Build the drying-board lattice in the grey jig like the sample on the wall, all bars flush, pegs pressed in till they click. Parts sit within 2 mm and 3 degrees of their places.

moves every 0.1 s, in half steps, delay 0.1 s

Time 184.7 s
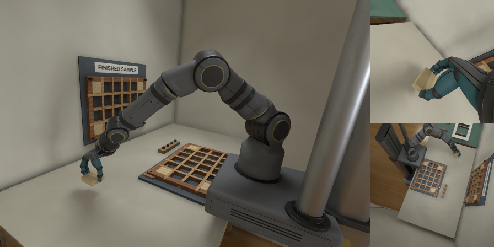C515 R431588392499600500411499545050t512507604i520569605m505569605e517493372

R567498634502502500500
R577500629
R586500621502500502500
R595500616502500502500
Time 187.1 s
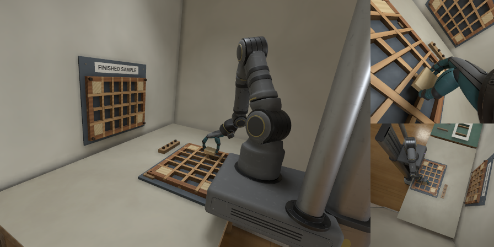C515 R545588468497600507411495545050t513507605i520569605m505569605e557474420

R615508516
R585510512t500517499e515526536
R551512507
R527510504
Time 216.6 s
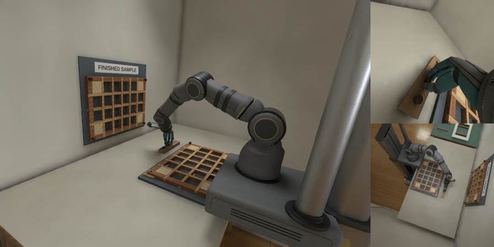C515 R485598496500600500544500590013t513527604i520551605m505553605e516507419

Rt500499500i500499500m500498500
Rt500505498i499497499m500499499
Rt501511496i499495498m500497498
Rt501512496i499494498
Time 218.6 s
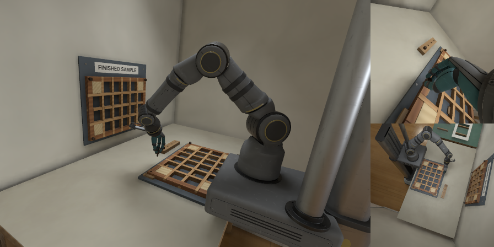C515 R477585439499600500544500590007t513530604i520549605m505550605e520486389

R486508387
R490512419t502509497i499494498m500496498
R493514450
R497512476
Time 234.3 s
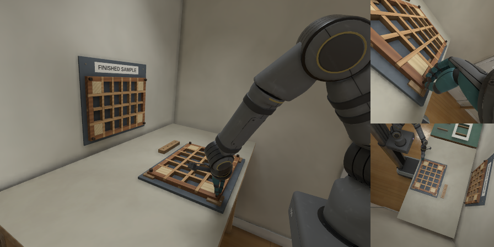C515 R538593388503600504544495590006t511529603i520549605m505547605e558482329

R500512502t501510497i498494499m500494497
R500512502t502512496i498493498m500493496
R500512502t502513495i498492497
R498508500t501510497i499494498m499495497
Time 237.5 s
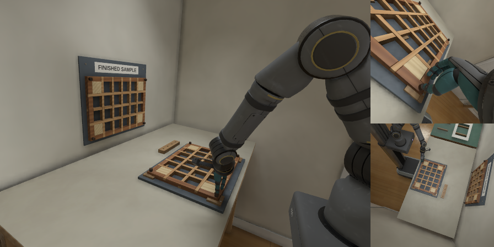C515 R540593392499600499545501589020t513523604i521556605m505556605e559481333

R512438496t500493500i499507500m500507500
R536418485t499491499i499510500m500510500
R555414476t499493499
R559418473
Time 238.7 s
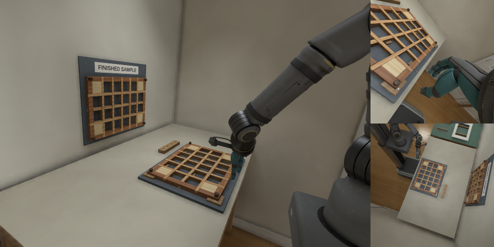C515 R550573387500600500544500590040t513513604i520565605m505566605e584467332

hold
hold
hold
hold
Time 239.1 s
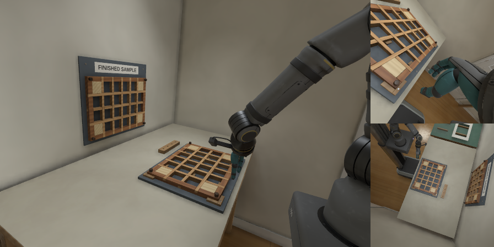C515 R550573387500600500544500590040t513513604i520565605m505566605e584467332

done
